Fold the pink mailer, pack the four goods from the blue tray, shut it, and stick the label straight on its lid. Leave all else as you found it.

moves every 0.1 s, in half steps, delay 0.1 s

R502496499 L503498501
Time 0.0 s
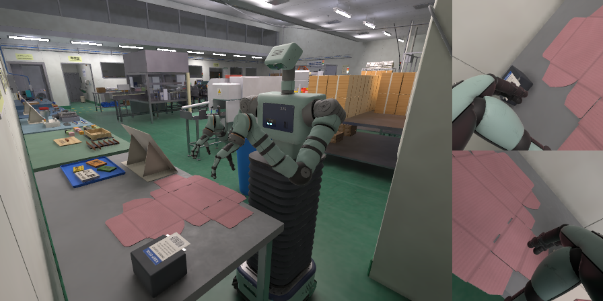C518 R463603548500600500425500434081t513490603i518589604m503590605e505600619 L497586451500600500575500566081t513510603i518411604m503411605e570589454

R482506491506488498500 L511508513502514499500
R450518479516468492500 L522524532505534496500
R435520468518454490500e424476465 L529532545507548495500
R437512459509450490500e433480454 L528530549508552499500
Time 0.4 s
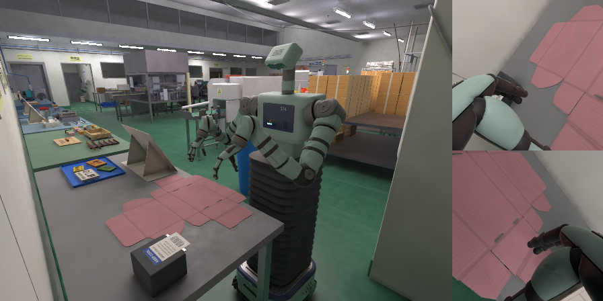C518 R454607544504599510441510420081t513490603i518589604m503590605e494596615 L500591458503600502588497548081t513510603i518411604m503411605e576592452

R447502451501448491500e441482449 L531524551507550502500
R455492446493448492500e448484444 L534520549506550504500
R463484443485448495500e457488439 L535516551503552509500
R468480439482448496500e462488435 L533512550502552512500
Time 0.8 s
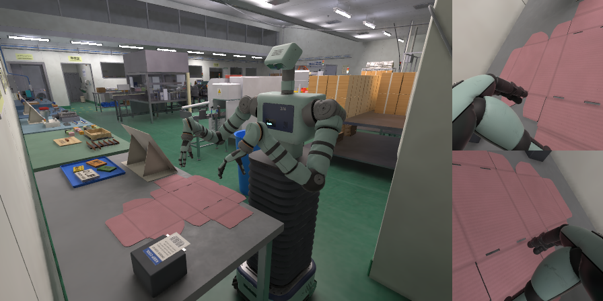C518 R443607532507599509478510403081t513490603i518589604m503590605e482593603 L507596469500600505599499511081t513510603i518411604m503411605e586597453

R471474436477452500500e468488433 L532508548503550514500
R472468433472454504500e471488432 L532504548502548518500
R474464433470458504500e475486430 L534498547499546522500
R478460431467460508500e479482429 L534494547498544524500
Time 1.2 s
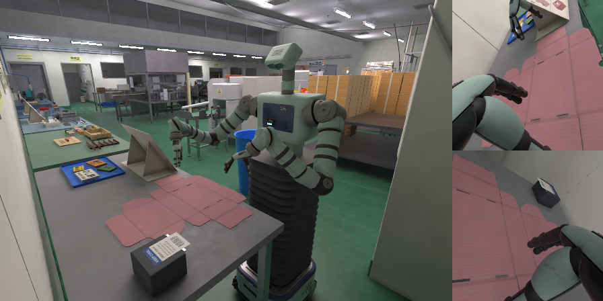C518 R436601517507599491514490401081t513490603i518589604m503590605e475589588 L513597479489599506596513474081t513510603i518411604m503411605e595602456

R486468450473472507500e486486448 L525494534498532520500
R497484480489488504500e496494476 L512496515501514510500
L506496504501504502500
L503496501
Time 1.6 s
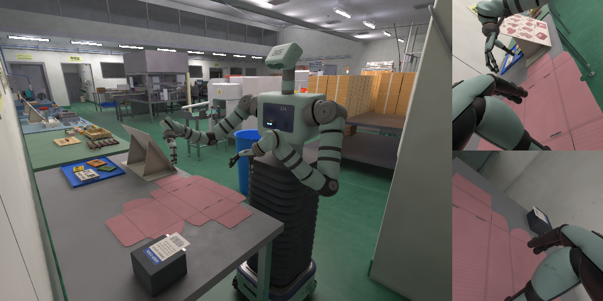C518 R434597510506598480527479406081t513490603i518589604m503590605e474587581 L516597484481598508589521460081t513510603i518411604m503411605e600604458

hold
hold
hold
R504494501 L504496501
hold
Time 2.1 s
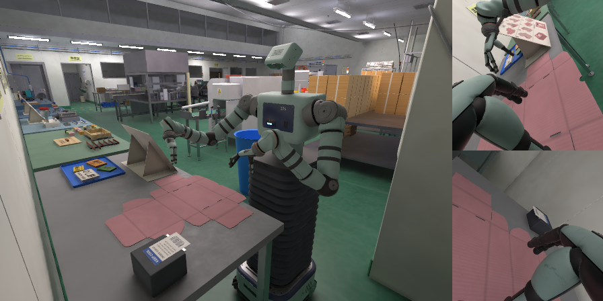C518 R434597510506598480527479406081t513490603i518589604m503590605e474587582 L516597484481598508589521460081t513510603i518411604m503411605e600604458

hold
hold
R502502499e487492522 L503504501e507482455
R502518499e467486552 L503518501e516456397
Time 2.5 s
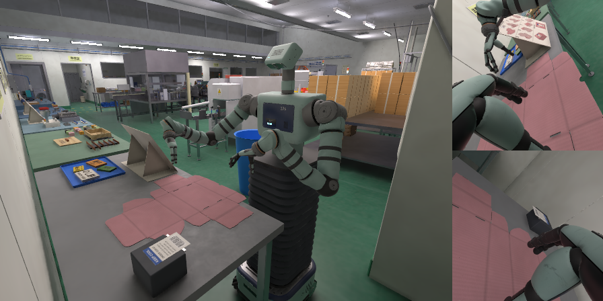C518 R434597510505598480527480406081t513490603i518589604m503590605e472587584 L516597484481598508589521460081t513510603i518411604m503410605e601602454

R502534499e463488562 L502532499502500499500e512446379
R503536501e466492553 L501536497e503450395
R501526502e470490540 L501528497e498450418
Re478480529 Le496444440
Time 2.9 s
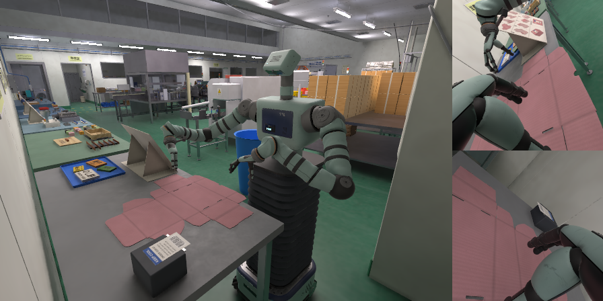C518 R434605510505598481527480406081t513490603i518589604m503590605e465584595 L515605484481598508590520461081t513510603i518411604m503410605e602591432

L505496502e499456466
hold
R505498502
hold
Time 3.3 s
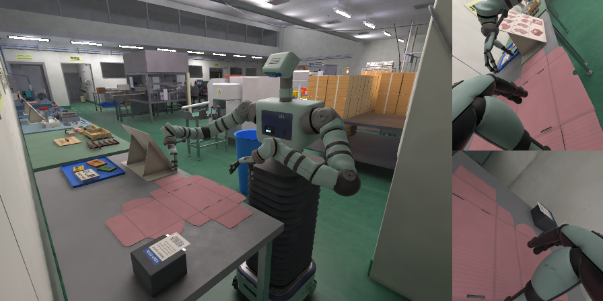C518 R434605510505598480527479406081t513490603i518589604m503590605e464582597 L516605484481598508590521461081t513510603i518411604m503410605e601586428

hold
B501504493
L502498499 B503512478
B505520462
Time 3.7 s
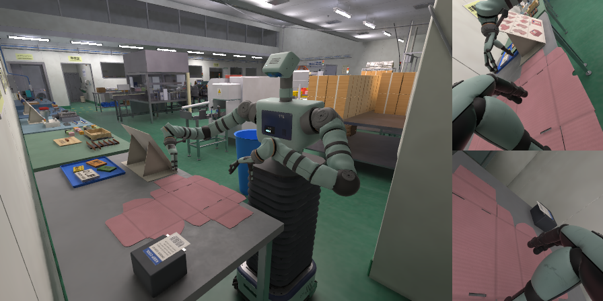C518 R433605514505598480523479405081t513490603i518589604m503590605e467582598 L514605484482598509588520456081t513510603i518411604m503410605e599586425

B507527449
B509532440
B510533437
B510532439
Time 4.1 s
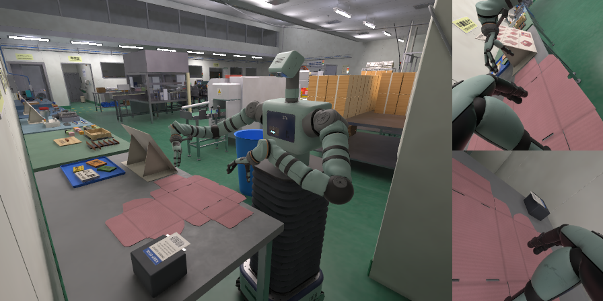C518 R437605526501598480505480402081t513490603i518589604m503590605e484582604 L511605482484598513578521441081t513510603i518411604m503410605e583586410

B508528446
B506522458
B504514474
hold
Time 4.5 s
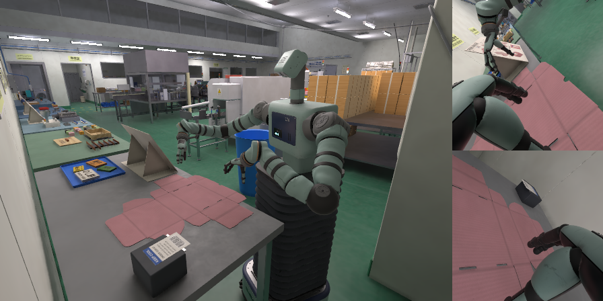C518 R439605534499598480494480402081t513490603i518589604m503590605e497582606 L508605482485598515571521433081t513510603i518411604m503410605e570586401

hold
hold
hold
hold
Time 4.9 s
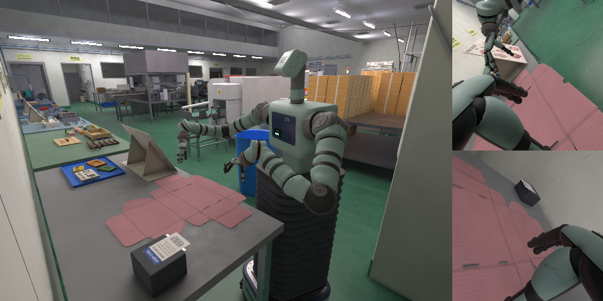C518 R439605535499598479494479402081t513490603i518589604m503590605e497582606 L508605483485598514571520433081t513510603i518411604m503410605e570586401

hold
hold
hold
hold
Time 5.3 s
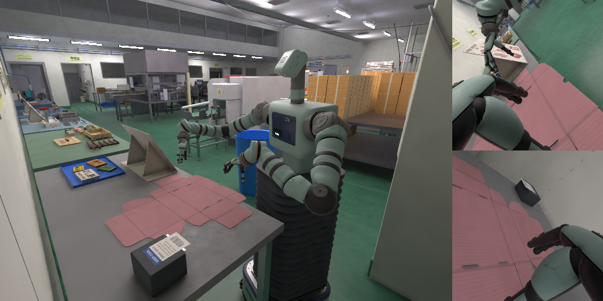C518 R439605534499598480494480402081t513490603i518589604m503590605e497582606 L508605482485598514571521433081t513510603i518411604m503410605e570586401

R501532502 L503532501
R498566501 L504568499
R497572499 L503572497
R500564500 L501564497
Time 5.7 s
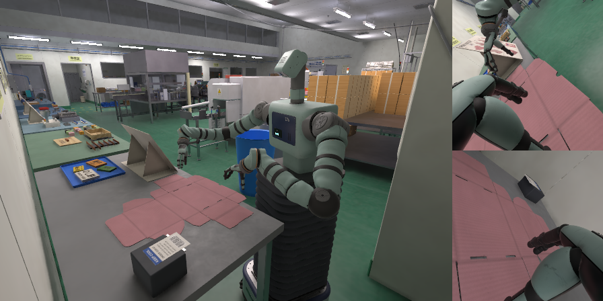C518 R438619535499598479495479402081t513490603i518589604m503590605e499588604 L508619482485598514571521433081t513510603i518411604m503410605e575592403

R502556499 L502558499
R502548499 L502548499
R502528499500500500500 L502526499
hold
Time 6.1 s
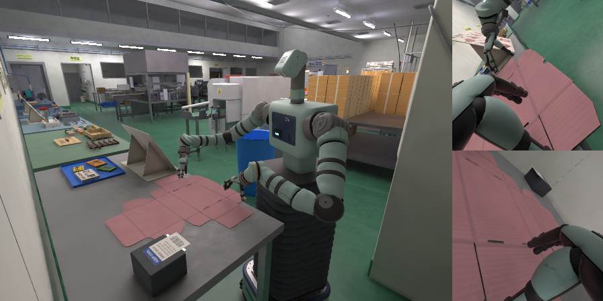C518 R438627535499598479495479402081t513490603i518589604m503590605e501592601 L508627482485598514571521433081t513510603i518411604m503410605e579596406

L502498499
hold
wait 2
R502510499 L502510499
R504522499 L500522500
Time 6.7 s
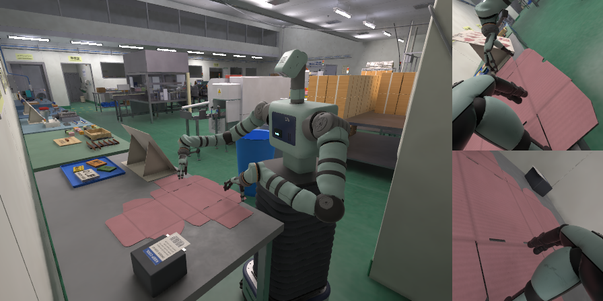C518 R438628535499598479495479402081t513490603i518589604m503590605e501592601 L508628482485598514571521433081t513510603i518411604m503410605e580597406

R504518499 L501520502
R502510499 L503512501
L502504499
hold
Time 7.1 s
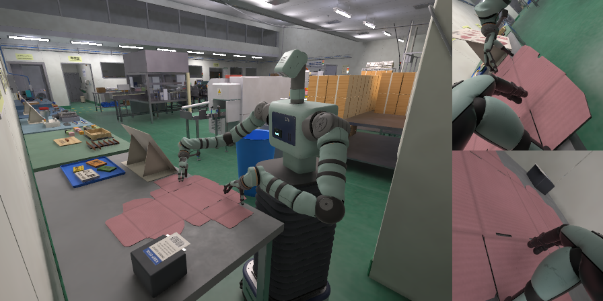C518 R438632534499598479494479402081t513489603i518589604m503590605e501594600 L507632482485598514571521433081t513510603i518411604m503410605e580598407

hold
R502502499 L502502499
R502506499 L502506499
hold
hold
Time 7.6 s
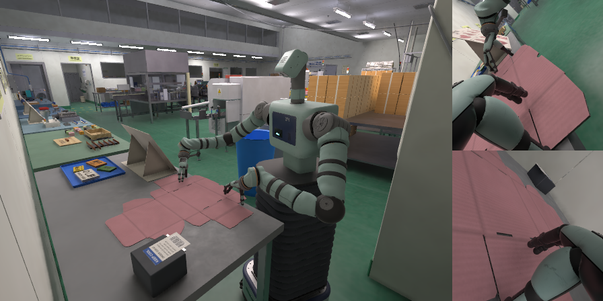C518 R438632534499598480495480402081t512489603i518589604m503590605e501594599 L508632482486598514571520433081t512510603i518411604m503410605e580598407

hold
R503500497 L496500501
R506496492 L492496503t500501500
R508494487 L489494504
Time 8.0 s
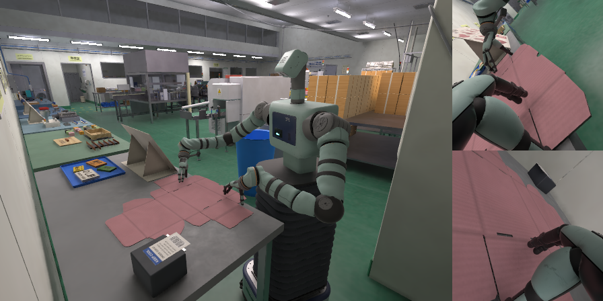C518 R438632533499598480494480402081t512488603i518589604m503590605e501594599 L506632482486598514572520433081t513512603i518411604m503410605e579598407

R511496483t501502501 L487496505
R517496488 L494496496501502502500
R522496490498498501500t502502501 L502496482501504502500
R528498490 L505498473501506502500
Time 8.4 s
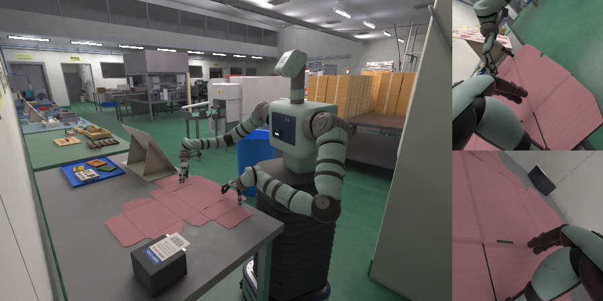C518 R442632530499598479495479402081t512489603i518589604m503590605e502595600 L505632480485598515570521432081t513511603i518411604m503410605e578596406

R536498487500498500500 L506498464501508502500
R541496485500496500500t502502501 L510498456500512500500
R545496484 L509498452500514500500t499499500
R546498481498496501500 L508498451500512500500
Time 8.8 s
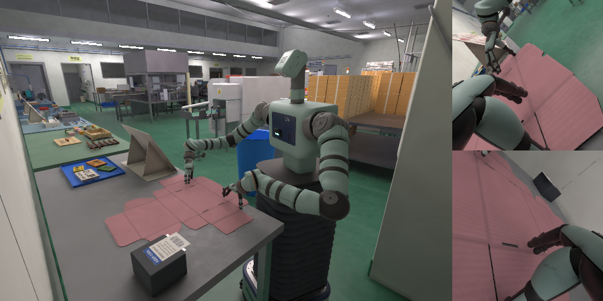C518 R450632528499598480497480402081t513490603i518589604m503590605e506597603 L506632472486598516564521426081t513511603i518411604m503410605e580588399

R550498480 L508498451500512500500e511462473
R552498479499496498500 L507498449500514500500e511466477
R552498479499496498500 L505498449500514500500
R550498478500496500500 L503498450500512500500t500499500
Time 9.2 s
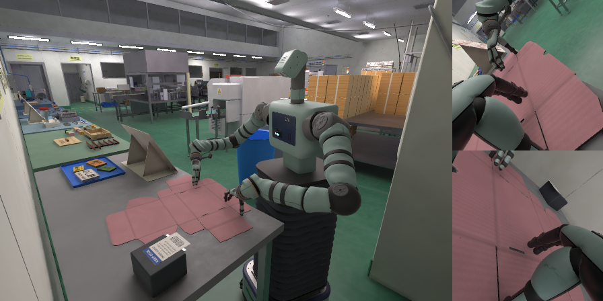C518 R461632523500598479500479402081t513490603i518589604m503590605e510599605 L507632461488598517557521420081t513511603i518411604m503410605e583580393

R549498476500496500500t501501500e518514496 L504498452500512500500
R549498476499496498500 L505498454500512500500t500499500
R546498480499496498500 L504498458500512500500
R538500482 L503498467499510498500t500499500
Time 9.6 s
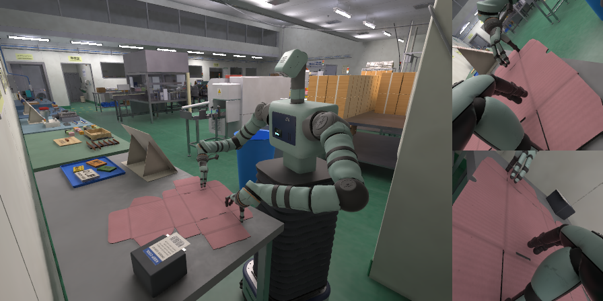C518 R471632518500598480503480402081t513490603i518589604m503590605e514601605 L508632450489598518549521416081t513510603i518411604m503410605e586577391

R529500486498498501500 L501498474500508500500t500498500
R520498491 L500498483500506500500t500497501
R513496495500498500500 L503496490t500497501
R510492503 L508492493t500497501
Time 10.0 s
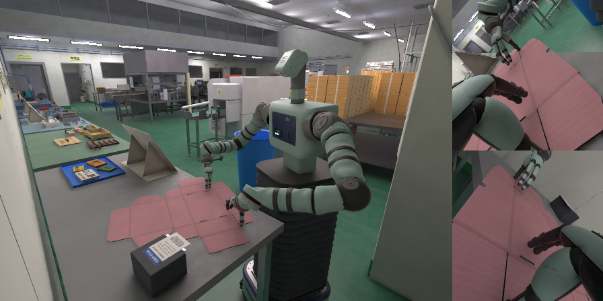C518 R475632515500598479504479402081t513489603i518589604m503590605e515603604 L508632446490598518546521413081t513509603i518411604m503410605e586576391

R507484513 L513484493t500496501
R503464514t500500501 L513466493t500501500
R497444510t499499500 L506448494t500504500
R475430500498492507500 L484436484496502506500
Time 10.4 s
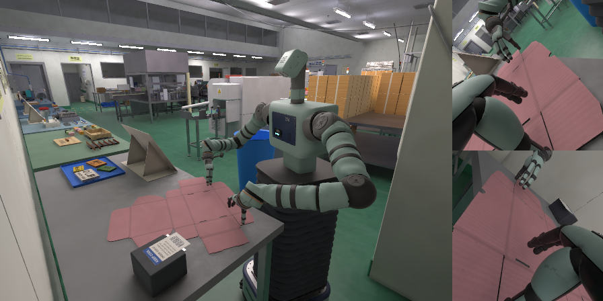C518 R476624517500598479504479402081t513490603i518589604m503590605e513599608 L510625444490598518546521413081t513508604i518411604m503410605e588571389

R450426490497486516500e446468481 L462434475493502511500
R430444482497484520500e447478464 L449444469492502513500t500501500
R420468478497482522500e454486453 L443458465493500515500
R413488476496482525500 L438478463491500516500
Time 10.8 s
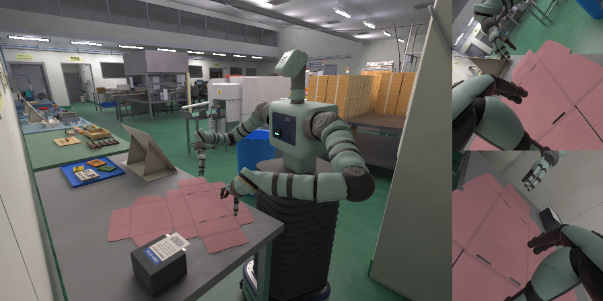C518 R461613514489597477520479404081t513489603i518589604m503590605e502593601 L499613437481597513543520412081t513511603i518411604m503410605e583567388

R408500475495484529500 L433496460488500519500
R406508474495484529500 L430504459488500521500
R413508476497484527500 L430506457488500521500
R448504485498490518500 L428506458488500519500
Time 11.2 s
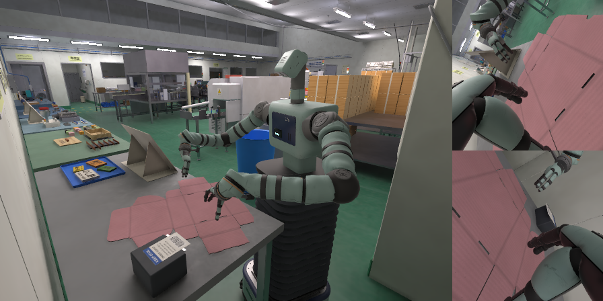C518 R439614508474592471536482409081t513489603i518589604m503590605e494591587 L482613427467594506539519410081t513510603i518411604m503410605e575571391

R483500495 L433506462488500519500
L462502477
L492498494496498506500
hold
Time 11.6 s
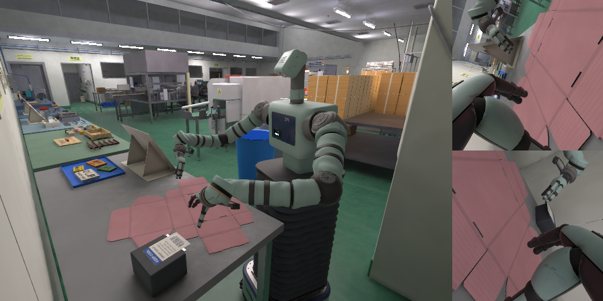C518 R437615507472591470538482409081t513489603i518589604m503590605e493591586 L472614422459591501537518409081t513510603i518411604m503410605e569573394

hold
hold
hold
R501498502 L501498502
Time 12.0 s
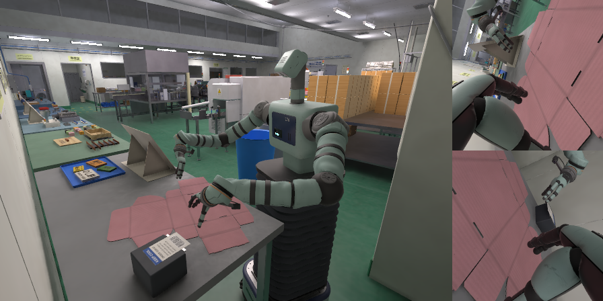C518 R437615507472591471538482409081t513489603i518589604m503590605e493591586 L472615422459591500538517409081t513510603i518411604m503410605e570574394

L501498502
R501496502
R501496502
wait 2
Lm500501500
Li499500500m500513500
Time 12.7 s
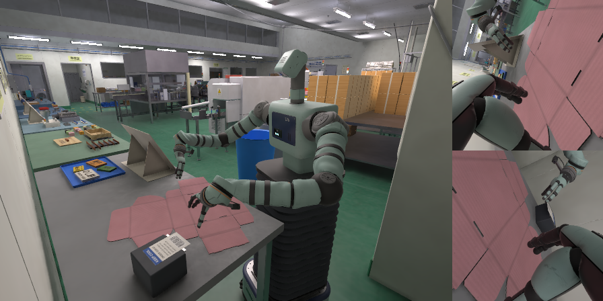C518 R437615508472591471538482409081t513489603i518589604m503590605e493591586 L472615422459591500538517409081t513510603i518411604m503411605e569574395

Li497500500m500540488
Li496500500m501546471
Li496500500m502536460
Lm502516469
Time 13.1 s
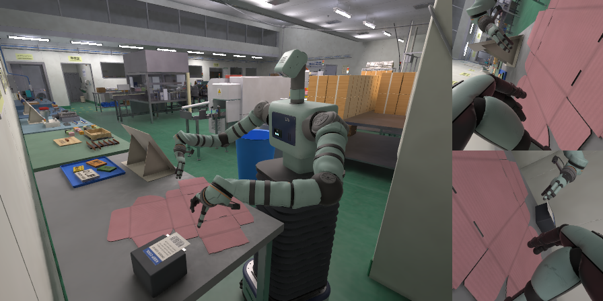C518 R437615508472591471538482409081t513489603i518589604m503590605e493591586 L472615422459591500538517409062t513510603i513411604m505461572e569574395

hold
hold
Lm500500498
Rm500499500
Ri498500500m500487500
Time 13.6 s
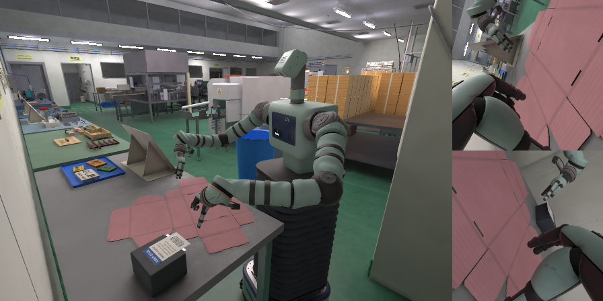C518 R437615508472591471538482409081t513489603i518589604m503589605e493591586 L472615422459591500538517409060t513510603i513412604m505463562e569574395

Ri497500500m500460488
Ri496500500m501453471
Ri497500500m502464460
Rm502484469
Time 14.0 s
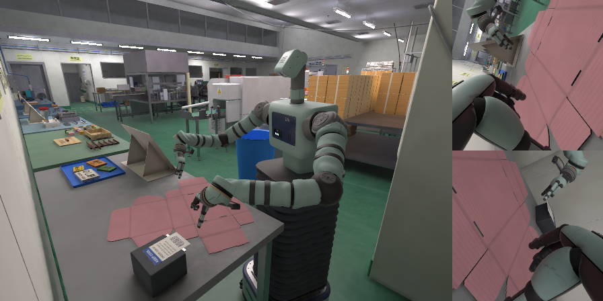C518 R437615508472591471538482409063t513489603i514589604m504541579e493591586 L472615422459591500538517409060t513510603i513412604m505463562e569574395

Ri499500500
hold
Rm500500498
R495504498499500503500t500505501i500495501 L493504498t500495501i500506501
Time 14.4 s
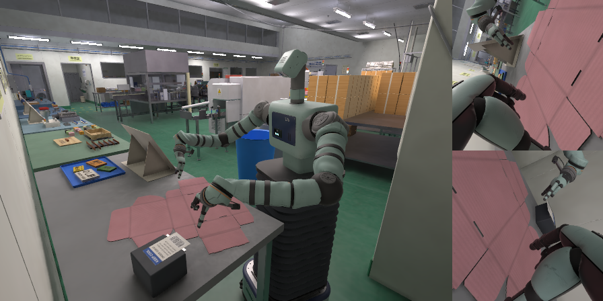C518 R437615508472591471538482409061t513489603i513589604m505536563e493591586 L472615422459591500538517409060t513510603i513412604m505463562e569574395

R481516490498500505500t500509500i500489498 L480516492499498503500t500491500i500511495
R474524486498502507500t500512495i500489495 L471522489498498505500t500489495i500512491
R472528487498502507500t500513489i500488488 L473526489496500508500t500487488i500509488
R481528490t500511487i500490488 L481528494t500488487i500507489e480512516
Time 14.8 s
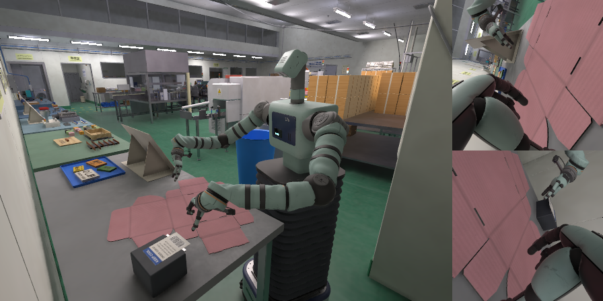C518 R431620505468590469538483409040t513503600i513574599m505537562e493592580 L466620420456590499538517409039t513497600i513427597m505463562e565577398

R492526496t500508495i500496498 L491526499499498503500t500494492i500503494e486510514
R498528501t500511498i501491498m500500498 L497526499t499496496i500503497
R500528500t500502498i500499498m499500500 L498528501t500495500i501504499m500500499
R500530500t500505498i500494497m500500499 L498530501t500499499i500501500m500501500
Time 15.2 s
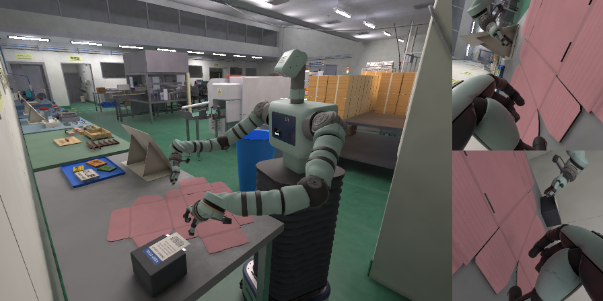C518 R429628504467589469538483409025t513513592i514565592m505537562e493593577 L464628419455589498538518409028t513488592i513433591m505463562e563580401

R497530499t500497498i499503498m500500501 L497530499t501494499i501506499m500500499
R497522499 L500522500t500501499i500499500m500500501
Rt500497499 L503508501
R503498503 L503498501
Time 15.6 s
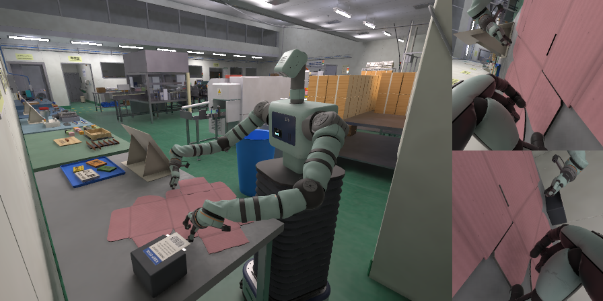C518 R429632504467589469538483409028t513511591i513567591m505537562e494594575 L464633419455589498538517409026t513488591i513434591m505463562e562583403

hold
R503496501
hold
hold
L503494501
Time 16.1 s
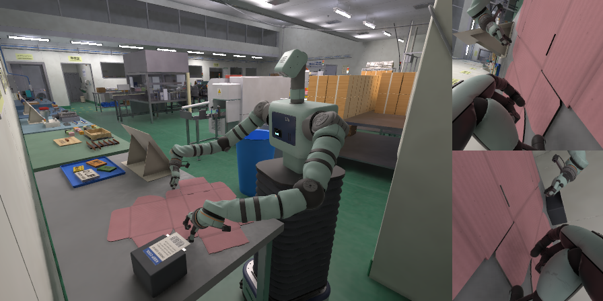C518 R429632504467589469538483409029t513511591i513568591m505537562e494594575 L464632419455589498538517409028t513489591i513433591m505463563e562583403

R503494501
hold
hold
hold
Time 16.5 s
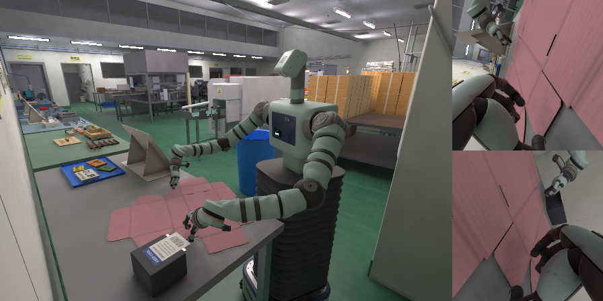C518 R429632504467589469538483409029t513511591i513568591m505537562e494594575 L464632419455589498538517409028t513489591i513433591m505463563e562583403

R504510499 L501510502
R504522499 L501522502
R502520499 L501520502
R502512499 L503512501
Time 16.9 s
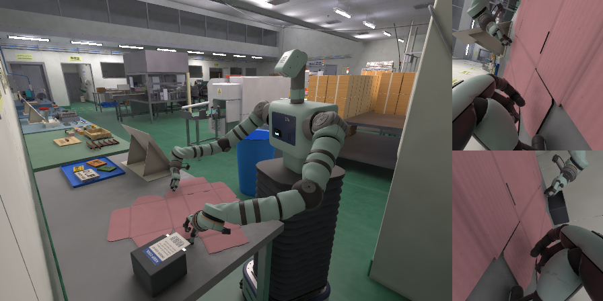C518 R429636503467589469538483409028t513511591i513568591m505537562e494595574 L464636419455589498538518409028t513489590i513433591m505463563e561584405

hold
hold
hold
R506500492t502499500 L497498510t502501500
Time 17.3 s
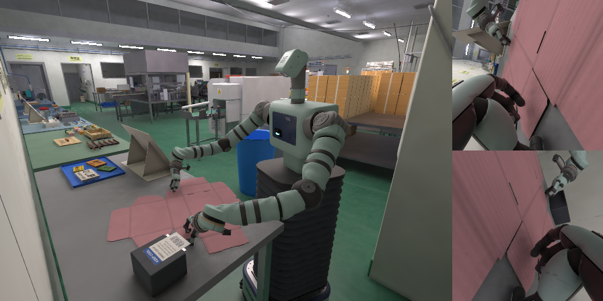C518 R429636503467589470538483409028t511511590i513568591m505537562e494595573 L464636419455589498538517409028t511488590i513433591m505463563e561584405

R509496484t503499500 L494496519t503501500
R510496481 L495496521
R510496486 L496494518
R507484491 L498482513
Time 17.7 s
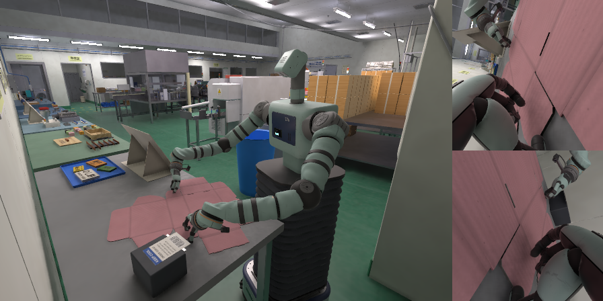C518 R430636500467589470538483409029t513510591i513568591m505537562e495595573 L463636422455589498538517409029t513490591i513433591m505463563e560584406

R506470492 L500470511t501500500
R507458489 L496458514
R511450483 L495450521t500498499
R517446471t500503499 L491448533t499497499e486472490
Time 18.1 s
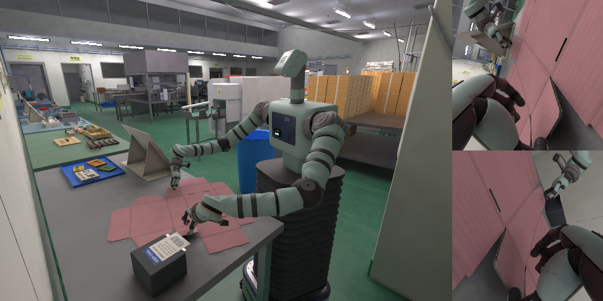C518 R431628498467589470538483409031t514508591i513568591m505537562e494594574 L462628424455589498538517409032t514492592i513433591m505463563e560581403

R521450458t500504498 L484450544t500496498
R525464444495500498500 L476462557504500501500t500495498
R526480436490500495500t502505499 L472480565511502502500t501495499
R525504434474500488500 L470502566527502510500
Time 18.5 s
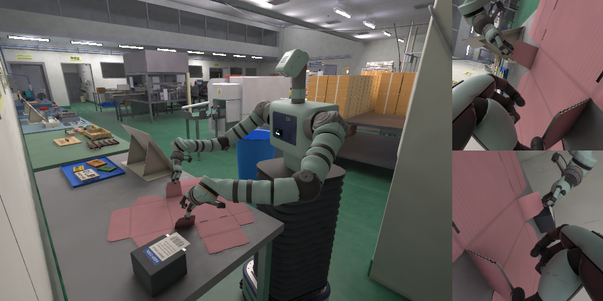C518 R436618488467589467538481410027t510513590i513568591m505537562e492592570 L458618435454589500538520409027t510487590i513433591m505463563e556577404

R523522434459500481500 L469520562540500518500t504499500
R522538441452500479500t506497501 L473536554547500519500t505502501
R520532448453500483500t503497500 L478532550545500520500t503502500
R523534462469500490500t501497500 L490538544531498515500t501502500
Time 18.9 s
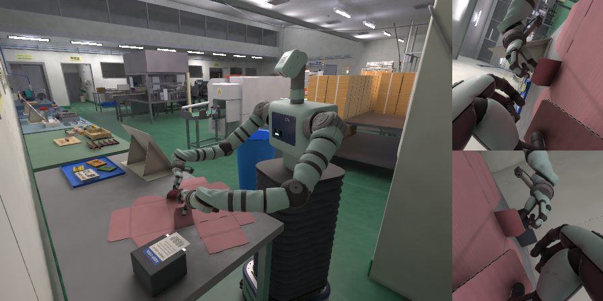C518 R441625472480576438532446423027t515513590i513568591m505537562e499599560 L451625449443577530532554422026t515487590i513433591m505463563e554591416

R521540476486502496500 L495540534513498508500t500502500
R512528487t500498500 L498528520t500502500
R505512496500500500500t500498500 L501512508t500502500
Rt500498500 L501504502t500502500
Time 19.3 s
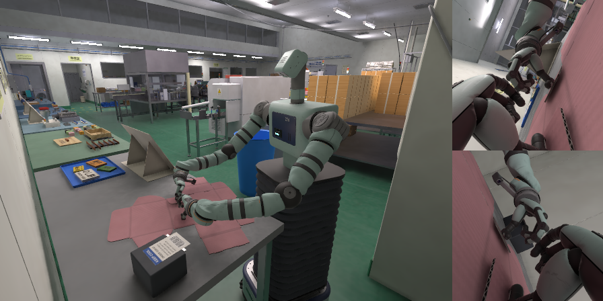C518 R444630470480574436532443424028t513511590i513568591m505537562e501600555 L450630453441574532531557424028t513488590i513433591m505463563e552595423

hold
R499504498t500499500
R498498501500500500500 L499498498500500500500t501502500
R494468513507500502500 L504466486493500498500
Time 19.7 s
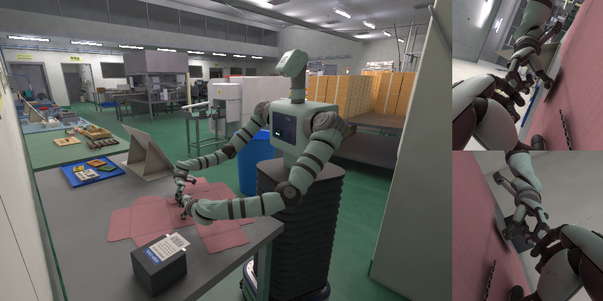C518 R443630470480575436532443424029t513511590i513568591m505537562e501600555 L450630453441575531532557424028t513489590i513433591m505463563e552595423

R489432529515500505500 L513432470485500495500
R491420548523500511500 L528418460477500489500t500501500e520438419
R495426563528498513500 L543424453472500487500t499500500e523424415
R504446577531496508500 L558446450471502485500t499499500
